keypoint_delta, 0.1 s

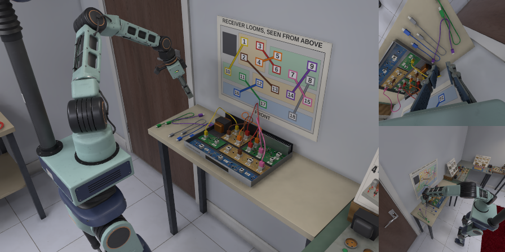R -55 801 1525, 36 93 12, -23 -4 97, 28. Base. Camera 991, -3 55 84, 100 6 0

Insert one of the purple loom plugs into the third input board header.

R497542526535482506532486505 B500500500
